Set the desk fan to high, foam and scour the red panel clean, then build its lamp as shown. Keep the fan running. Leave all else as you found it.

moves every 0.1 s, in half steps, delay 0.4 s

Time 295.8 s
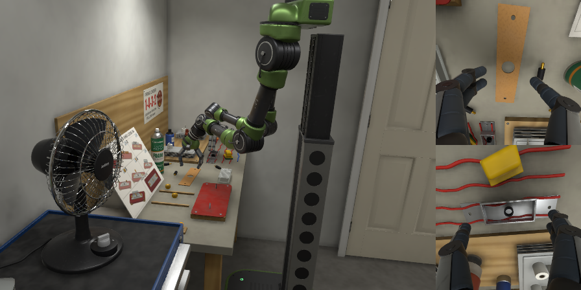C517 R503654747500600500488500401126t500425646i512574647m488574646e567604674 L474656665500600500402500518074t500546645i512455647m488455647e539598589

L502540500
L502518498
hold
hold
hold
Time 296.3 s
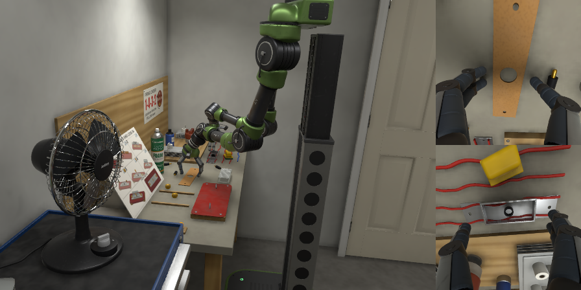C517 R503654747500600500488500401126t500425646i512574647m488574646e567604674 L475668666500600499402501519074t500546645i512455647m488455647e538598591

hold
hold
hold
hold
hold
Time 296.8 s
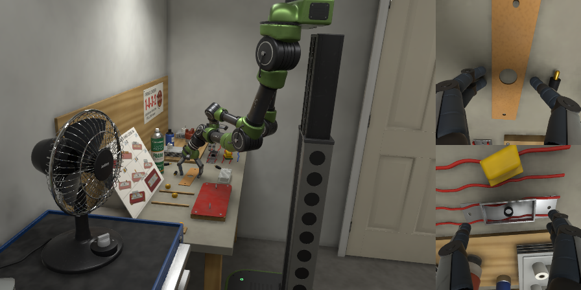C517 R503654747500600500488500401126t500425646i512574647m488574646e567604674 L474669666501600499402501519074t500546645i512455647m488455646e538597592

hold
hold
hold
hold
L504502497500500502500t500495500i500505500m500505500
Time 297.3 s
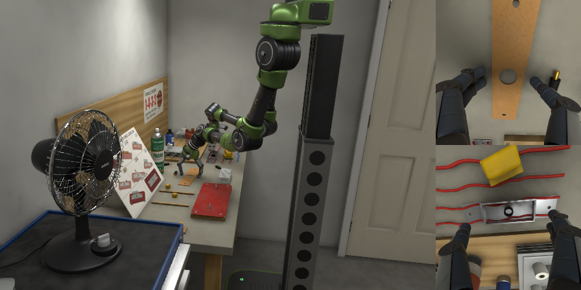C517 R503654747500600500488500401126t500425646i512574647m488574646e567604674 L474669666501600499402501519074t500546645i512455647m488455646e538597592

hold
Lt500495500
L501500496t500495500i500505500m500505500
Lt500495500i500505500m500505500
Lt500495500i500505500m500505500
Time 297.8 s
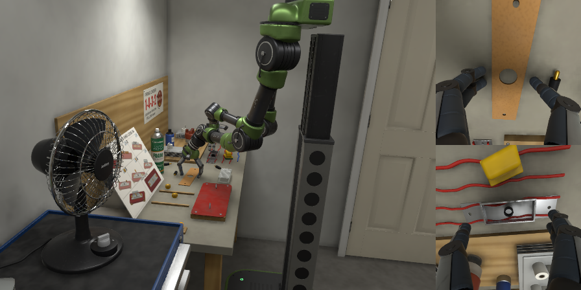C517 R503654747500600500488500401126t500425646i512574647m488574646e567604674 L474669666500600499402501519074t500546645i512455647m488455646e538598592

Lt500495500i500505500m500505500
L502502498t500495500i500505500m500505500
Lt500495500i500505500m500505500
L502500498t500495500i500505500m500505500
Lt500495500i500505500m500505500
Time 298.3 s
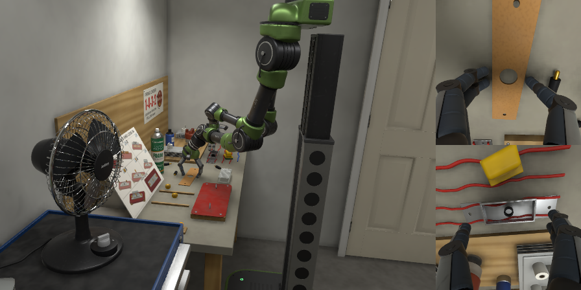C517 R503654747500600500488500401126t500425646i512574647m488574646e567604674 L475669666500600500402500519060t500538645i512460646m488461646e538598591

Lt500499500i500505500m500501500
L501502496t500501500i500501500m500499500
Lt500495499i500503500m500503500
Lt500493499m500504500
L501500496
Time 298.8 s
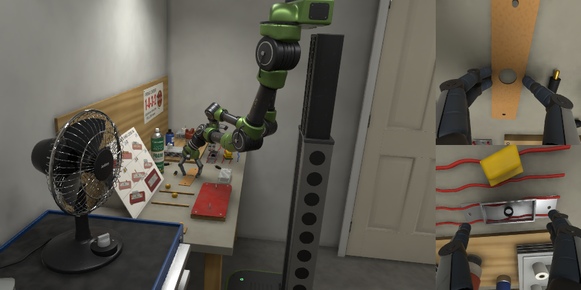C517 R503654747500600500488500401126t500425646i512574647m488574646e567604674 L475669666500600500402500519050t500532646i512465647m488465646e538598591

Li500505499m500505499
Lt500495499
Li500505499m500505499
Lt500496500i500505500m500505500
Lt500496500i500505500m500506500
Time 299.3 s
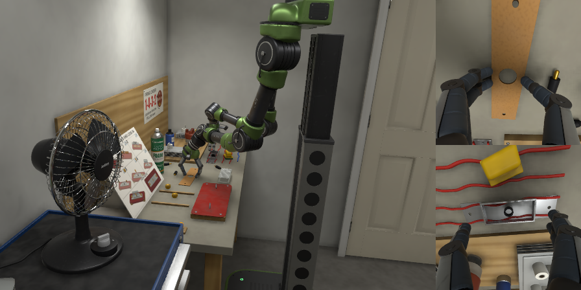C517 R503654747500600500488500401126t500425646i512574647m488574646e567604674 L475669666500600500402500519047t500530645i512466647m488466647e538598591

Lt500495499i500506500
Lt500494498m500506499
Lt500493498i500506499
Lt500492498m500507499
Lt500491498i500507499m500508499
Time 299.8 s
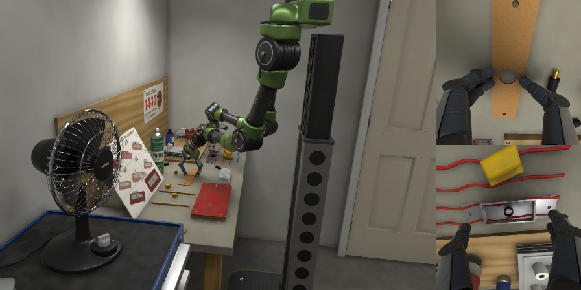C517 R503654747500600500488500401126t500425646i512574647m488574646e567604674 L475668666500600500402500519040t500526645i512470646m488470646e538598591

Li500508499
Lt500490497m500509498
hold
hold
L506468489
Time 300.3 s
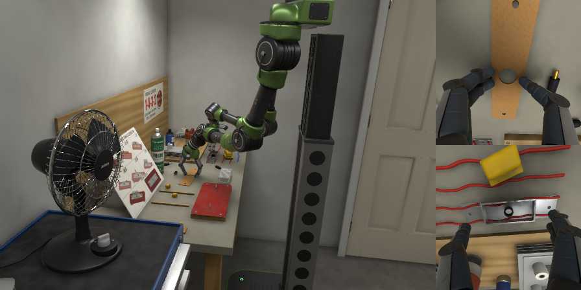C517 R503654747500600500488500401126t500425646i512574647m488574646e567604674 L474669666500600500402500519040t500526645i512470646m488470646e538598591

L512438475
L528430436
L548448391500498500500
L563466360500496500500
L567472349500496500500
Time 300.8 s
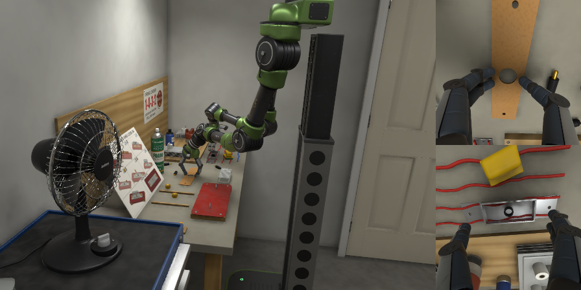C517 R503654747500600500488500401126t500425646i512574647m488574646e567604674 L475666665500600499402500519040t500526645i512470646m488470646e538598591

L566476347500496500500
L565478349500496500500
L565478351500496500500
L565480351498496498500
L565480351498496498500
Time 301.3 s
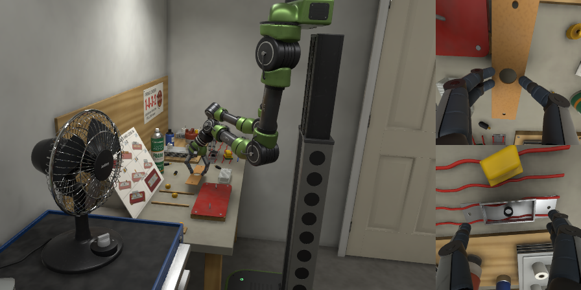C517 R503654747500600500488500401126t500425646i512574647m488574646e567604674 L485656640499600500401499517040t500526645i512470646m488470646e551604570

L564484355498496500500
L553504384500496500500
L538524420
L520526457
L507516482
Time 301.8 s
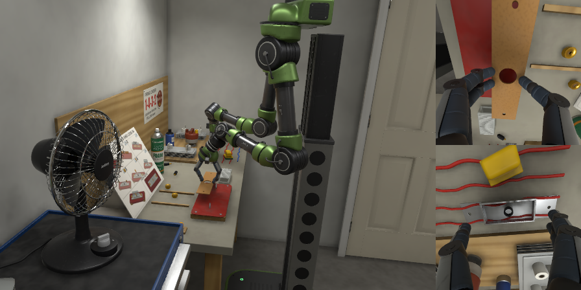C517 R503654747500600500488500401126t500425646i512574647m488574646e567604674 L499651607500600500401500514040t500526645i512470646m488470646e573601544

hold
L500502500498500500500
L502500500
hold
hold
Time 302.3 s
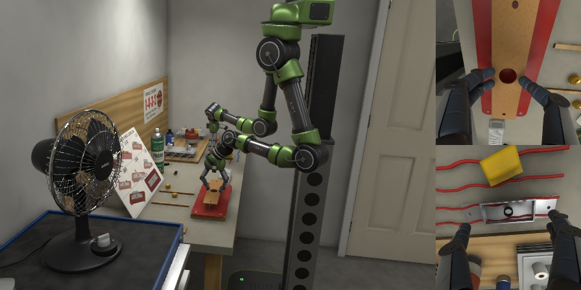C517 R503654747500600500488500401126t500425646i512574647m488574646e567604674 L505654594500600501401500512040t500526645i512470646m488470646e588594535

hold
hold
hold
hold
hold
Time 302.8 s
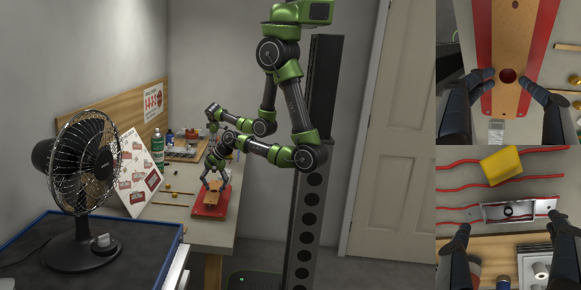C517 R503654747500600500488500401126t500425646i512574647m488574646e567604674 L505655594500600500401500512040t500526645i512470646m488470646e588595535

hold
hold
hold
hold
hold
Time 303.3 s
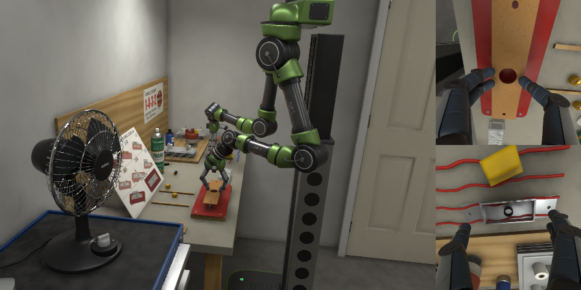C517 R503654747500600500488500401126t500425646i512574647m488574646e567604674 L505655594500600500401500512040t500526645i512470646m488470646e588595535

hold
hold
hold
hold
hold
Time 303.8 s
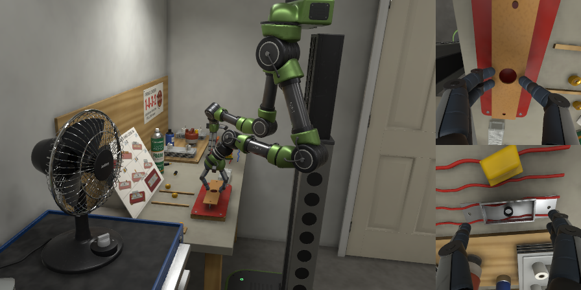C517 R503654747500600500488500401126t500425646i512574647m488574646e567604674 L505655594500600500401500512040t500526645i512470646m488470646e588595535

hold
hold
hold
hold
hold
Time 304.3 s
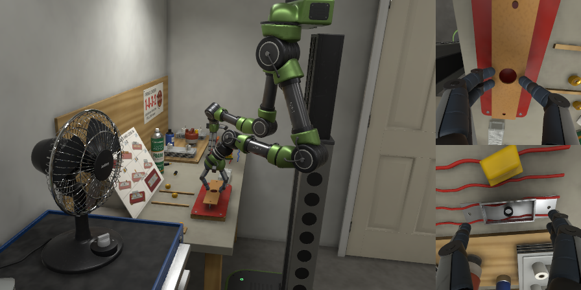C517 R503654747500600500488500401126t500425646i512574647m488574646e567604674 L505655594500600500401500512040t500526645i512470646m488470646e588595535

hold
hold
hold
hold
hold
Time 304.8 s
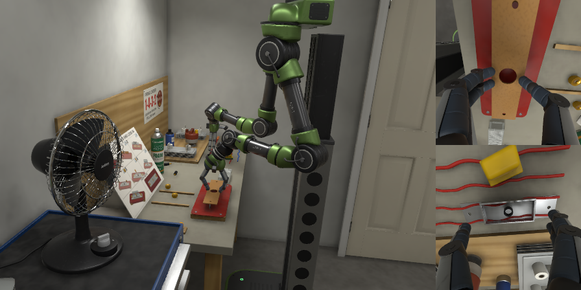C517 R503654747500600500488500401126t500425646i512574647m488574646e567604674 L505655594500600500401500512040t500526645i512470646m488470646e588595535

hold
hold
hold
hold
L502500500
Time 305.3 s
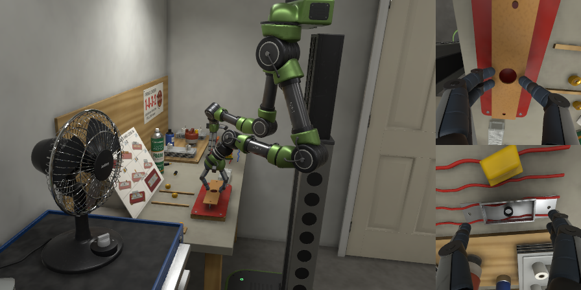C517 R503654747500600500488500401126t500425646i512574647m488574646e567604674 L505655594500600500401500512040t500526645i512470646m488470646e588595535

L501504504
L499506506
L497508507498500500500
L499510504
L500512502
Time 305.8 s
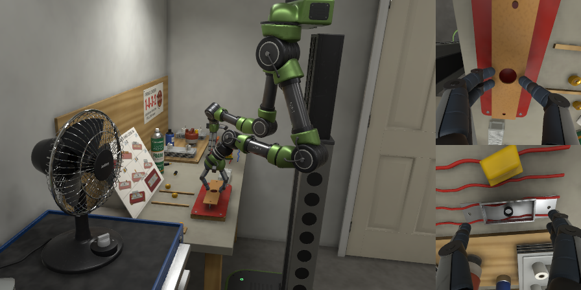C517 R503654747500600500488500401126t500425646i512574647m488574646e567604674 L505655594500600500401500512040t500526645i512470646m488470646e588595535

L502514500
L502514500
L502514500
L502512500
L502512500
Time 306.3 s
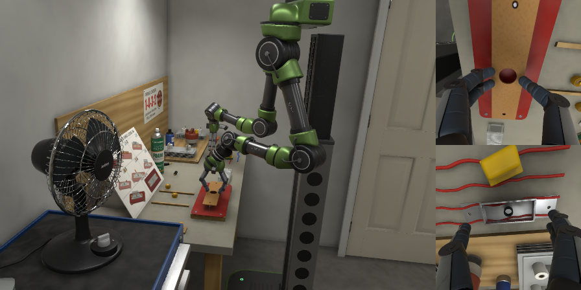C517 R503654747500600500488500401126t500425646i512574647m488574646e567604674 L505657595500600499401500512040t500526645i512470646m488470646e586595535

L502512500
L502514500
L502514498
L502514498
L502510500
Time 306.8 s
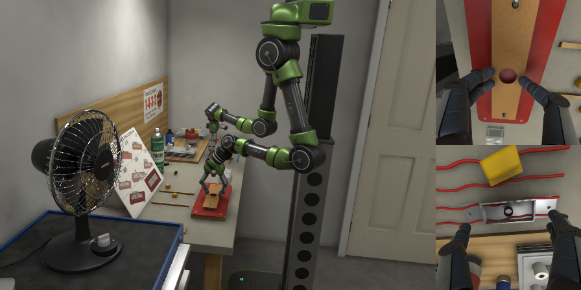C517 R503654747500600500488500401126t500425646i512574647m488574646e567604674 L505660595500600499401500512040t500526645i512470646m488470646e586595535

L502500500
hold
hold
hold
hold
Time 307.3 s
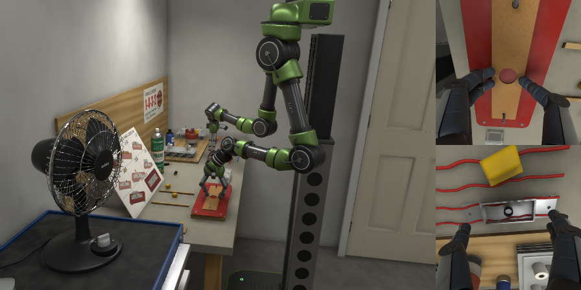C517 R503654747500600500488500401126t500425646i512574647m488574646e567604674 L505662595500600499401500512040t500526645i512470646m488470646e586595536

hold
hold
hold
hold
hold
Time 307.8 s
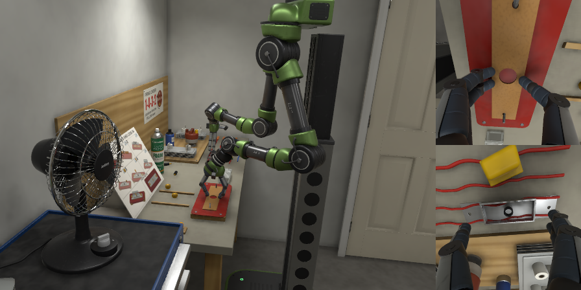C517 R503654747500600500488500401126t500425646i512574647m488574646e567604674 L505662595500600499401500512040t500526645i512470646m488470646e586595536

hold
hold
hold
hold
hold
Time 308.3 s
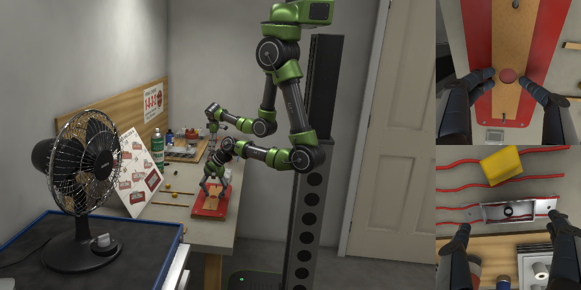C517 R503654747500600500488500401126t500425646i512574647m488574646e567604674 L505662595500600499401500512040t500526645i512470646m488470646e586595536

hold
hold
hold
hold
hold
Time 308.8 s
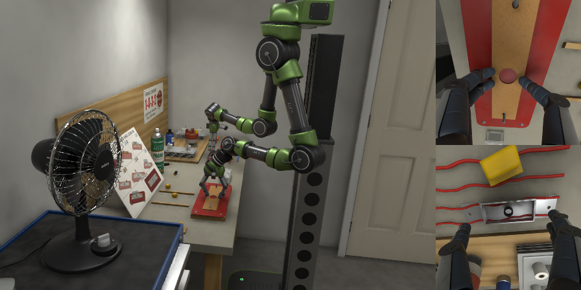C517 R503654747500600500488500401126t500425646i512574647m488574646e567604674 L505662595500600499401500512040t500526645i512470646m488470646e586595536

hold
hold
hold
hold
hold
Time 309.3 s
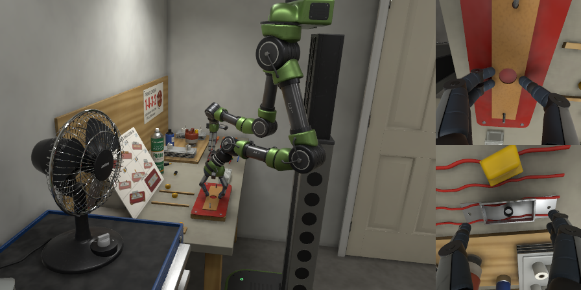C517 R503654747500600500488500401126t500425646i512574647m488574646e567604674 L505662595500600499401500512040t500526645i512470646m488470646e586595536

hold
hold
hold
hold
hold
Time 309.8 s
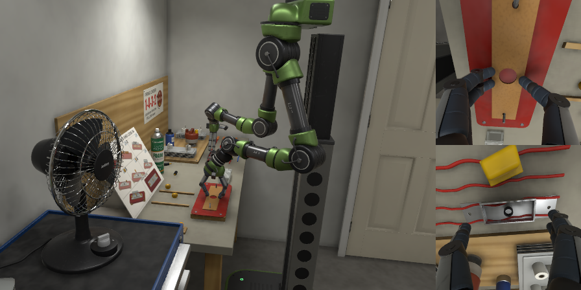C517 R503654747500600500488500401126t500425646i512574647m488574646e567604674 L505662595500600499401500512040t500526645i512470646m488470646e586595536

hold
hold
hold
hold
hold
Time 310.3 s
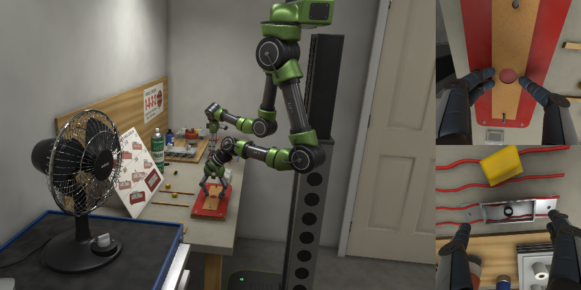C517 R503654747500600500488500401126t500425646i512574647m488574646e567604674 L505662595500600499401500512040t500526645i512470646m488470646e586595536

hold
hold
hold
hold
hold
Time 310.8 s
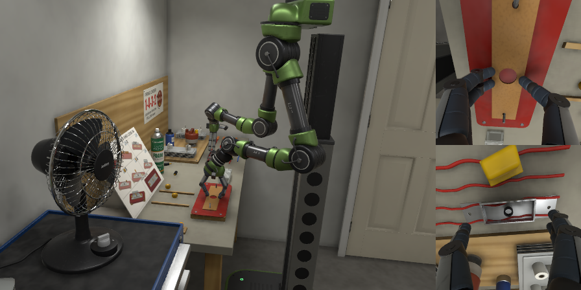C517 R503654747500600500488500401126t500425646i512574647m488574646e567604674 L505662595500600499401500512040t500526645i512470646m488470646e586595536

hold
hold
hold
hold
hold
